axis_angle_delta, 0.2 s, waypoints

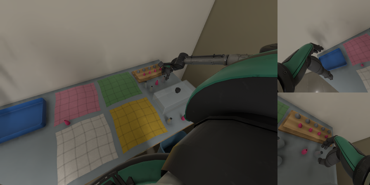R 446 -550 57, 0 -1 -100, 89 -45 0, 42, tips 15 19 124, 24 75 125, 7 75 125, -10 40 66, -21 39 60. L 546 240 368, 0 0 -100, -100 0 0, 96, tips 15 12 123, 21 -106 124, 4 -106 125, -13 -107 122, -28 -104 102. Base. Head -36 49. Camera 78 -46 583, 51 -38 -77, -58 -81 2

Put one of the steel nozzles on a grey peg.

right position: 0.0 0.1 -1.9; gripper: 4.2; thumb: 0.0 0.0 0.0; index: 0.0 0.0 0.0; middle: 0.0 -0.1 0.0; little: 0.0 0.0 0.0
left position: 0.0 0.0 0.0
base: 0.0 0.0 0.0
